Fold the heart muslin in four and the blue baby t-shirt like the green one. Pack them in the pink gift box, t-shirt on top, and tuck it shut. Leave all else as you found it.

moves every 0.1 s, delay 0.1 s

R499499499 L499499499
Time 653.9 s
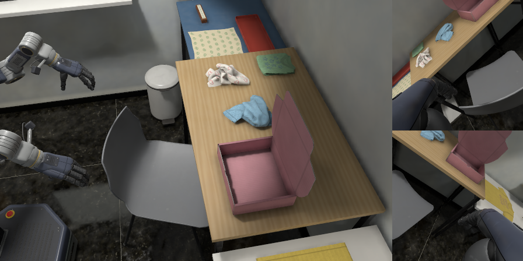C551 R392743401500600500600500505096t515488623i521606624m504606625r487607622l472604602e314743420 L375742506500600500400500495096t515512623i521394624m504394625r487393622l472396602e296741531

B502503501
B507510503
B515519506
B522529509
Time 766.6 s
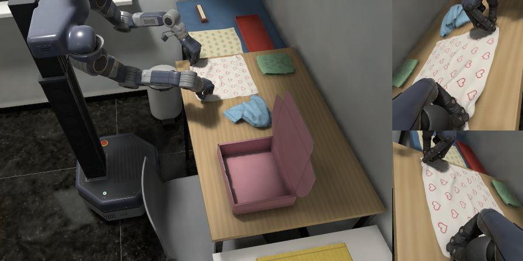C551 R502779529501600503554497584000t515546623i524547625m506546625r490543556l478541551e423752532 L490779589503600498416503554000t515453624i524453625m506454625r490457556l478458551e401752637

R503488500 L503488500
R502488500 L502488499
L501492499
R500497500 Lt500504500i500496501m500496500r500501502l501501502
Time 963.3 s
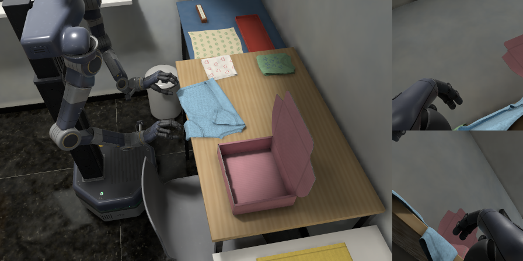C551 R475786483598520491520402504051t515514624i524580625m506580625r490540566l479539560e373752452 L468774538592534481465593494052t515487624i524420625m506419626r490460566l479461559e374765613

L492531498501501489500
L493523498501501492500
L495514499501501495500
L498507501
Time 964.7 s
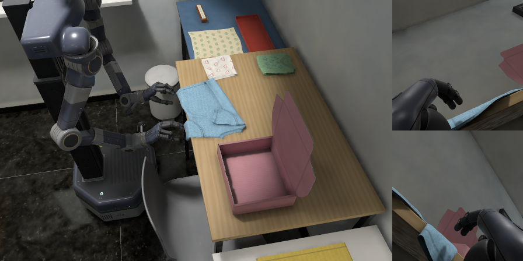C551 R477787481598520491520402504074t515503625i524591625m506591625r490540566l479539560e374753452 L467786535596520480479598497052t515487624i524420625m506419626r490460566l479461559e376767603

R507500502 L507499502
R511500502 L511497503
R515500503 L514495503
R518499504 L515495503
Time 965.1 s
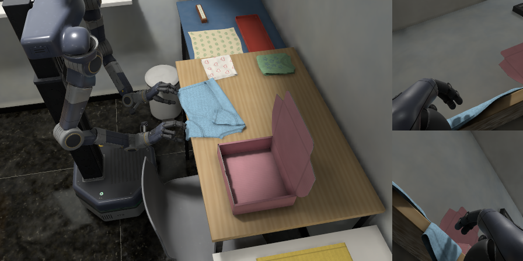C551 R481787482598520491520402504078t515500624i524593625m506593625r490540566l479539560e375755454 L470786536596520479479598497052t515487624i524420625m506419626r490460566l479461559e376767602

R520498504e512507505 L514496503
R519497503 L512496503
R515494503 L509496502
R508490502 L505496502
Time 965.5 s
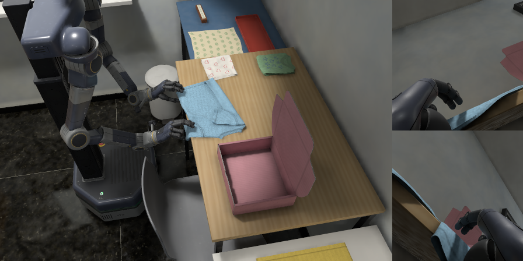C551 R489787484598520491520402504078t515500624i524593625m506593625r490540566l479539560e380758457 L477784537596520479479598497052t515487624i524420625m506419626r490460566l479461559e376768599

R502486501 L501496501
R496486500 L498496500
R492489499 L495495500
R489491498 L495494500
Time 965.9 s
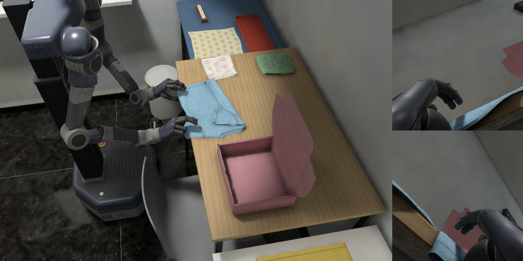C551 R491782484598520491521402504078t515500624i524593625m506593625r490540566l479539560e379757456 L478782537596520480479598497052t515487624i524420625m506419626r490460566l479461559e376768599

R488492499 L496494500
R489491499 L497494500
R490491499 L497494500
R491491499 L497493500
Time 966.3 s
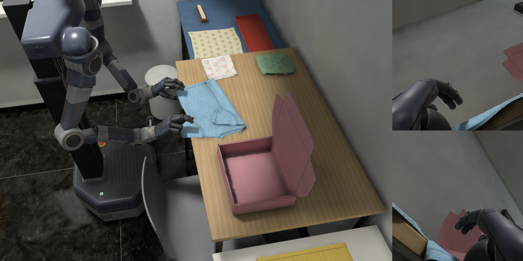C551 R487778483598520491521402504078t515500624i524593625m506593625r490540566l479539560e375754453 L477780537596520479479598497052t515487624i524420625m506419626r490460566l479461559e375767601

R493491500 L498493500
R495492500 L498494500
R497494500 L498495501
R498496500
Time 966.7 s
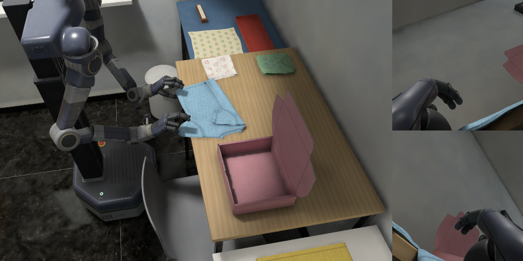C551 R484775483598520491521402503078t515500624i524593625m506593625r490540566l479539560e372752452 L476777537596520479479598497052t515487624i524420625m506419626r490460566l479461559e375767602

hold
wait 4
R499500501t500505500i500494500m500495500 L499500500t500495500i500505500m500506500
R499501501e503499497 L499501500
R498502500t500505500i500494500m500495500 L498502500i500505500m500506500
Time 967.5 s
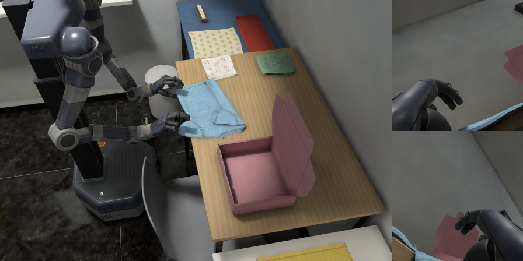C551 R484774483598520491520402503076t515501624i524592625m506592625r490540566l479539560e372751451 L476777537596520479479598497050t515486624i524421625m506420626r490460566l479461559e375767603

R498502500t500505500i500495500m500495500 Lt500496500i500505500m500506500
R499502500i500495500m500495500 L499501500i500505500m500506500
R499501500t500504500i500495500m500495500 L499501500t500496500i500505500m500506500
R498501500t500504500i500495500m500495500 L499502501t500496500i500505500m500506500
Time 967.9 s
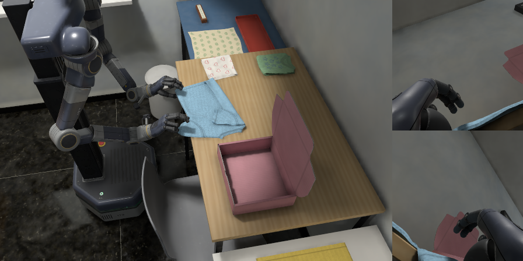C551 R484775483598520491520402504062t515507624i524584625m506585625r490540566l479539560e373751451 L476778537596520479479598497037t515480624i524428625m506429626r490460566l479461559e375767602

R498502501t500504500i500495500m500495500 L498502501t500496500i500505500m500506500
R499502501t500504500i500495500m500495500 Lt500496500i500505500m500506500
R499502500t500504500i500495500m500495500 L498501500t500496500i500505500m500506500
R498502500t500504500i500495500m500495500 L499502500t500496500i500505500m500506500
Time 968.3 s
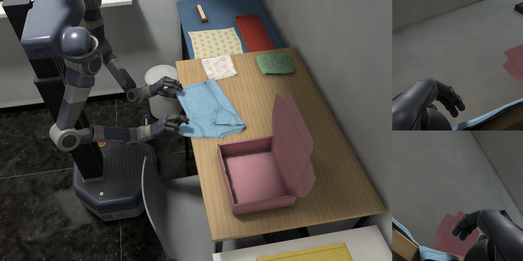C551 R483776483598520491520402503051t515512624i524578625m506579625r490540566l479539560e373752451 L476779537596520479479598497026t515476624i524434625m506436626r490460566l479461559e375767602

R498502500t500504500i500495500m500495500 L499502500t500496500i500505500m500506499
Rt500504500i500495500m500495500 L499502500t500495500i500505500m500506499
R499501501t500505500i500495500m500495500 Lt500495500i500505500m500505500
R499502501t500505500i500495500m500495500 L498501500t500495500i500505500m500505500
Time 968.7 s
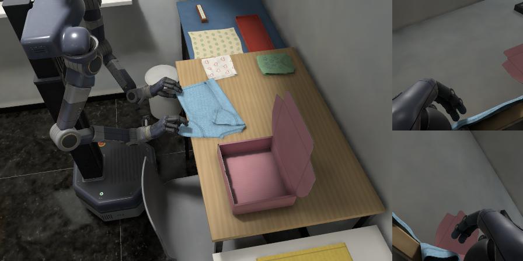C551 R483777482598520491520402504040t515516624i524571625m506573625r490540566l479539560e373752451 L475780536596520479479598497014t515471624i524440625m506444625r490460566l479461559e375767602

R498502500t500505500i500495500m500495500 L498501501t500495500i500505500m500505500
R498502500t500505500i500495500m500495500 L499501501t500495500i500506500m500505500
R498502500t500505500i500495500m500495500 L499502500t500495500i500506500m500505500
R499502501t500505500i500495500m500495500 L499501500t500495500i500506499
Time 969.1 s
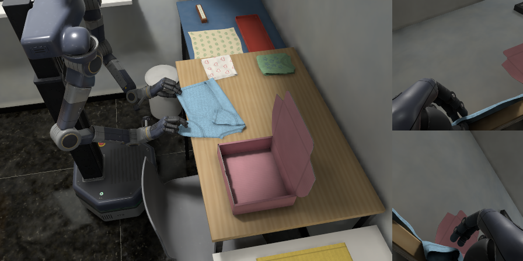C551 R483778482598520491520402504028t515522624i524565625m506566625r490540566l479539560e373752451 L475780536596520479479598497002t515465624i524446626m506450625r490460566l479461559e375767602

R499502501t500505500i500495500m500495500 Lt500494500i499505499
R499502500t500505500i500495500m500495500 Lt500493499
R498501500t500505500i500495500m500495500
R498501500t500505500i500495500m500495500 Lt501480492i497509496m499510494r500500499l500500499
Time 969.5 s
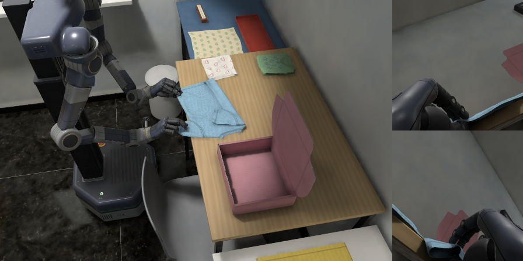C551 R483780482598520491520402504016t515528625i524559625m506560626r490540566l479539560e374752452 L475781536596520479479598497000t515464626i524451625m507450627r490460566l479461559e375767601

R498502500t500505500i500495500m500494500 Lt504465483i495516493m497518489r500500497l500500498
R499502501t500506500i500494500m500494500 Lt506455473i492521488m496523484l501500497
R499502501t500506500i500494500m500494500 Lr500500497
Rt500506500i500494499m500494500 Lt506455474r500500497l501499497
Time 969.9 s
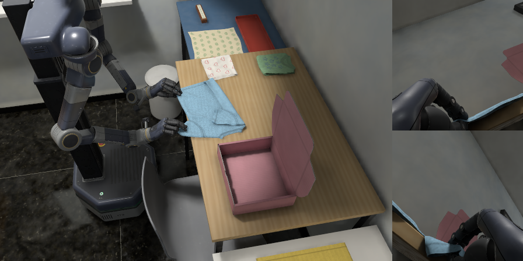C551 R482780482598520491520402504004t515534625i524553626m506553626r490540566l479539560e374753452 L475781536596520479479598497000t515463625i523451625m507451627r490460563l479461557e375767601

Rt500506499m500495499 Li492522489r500500497
Rt500508499 Lt505457475m497520486r500500497l500500498
Rt502519493i497491496m499491494r500500498l500500499 Lr500500497l500500498
Rt504534484i494484493m498483490r500500497l500500497 Lt505456474l500499498
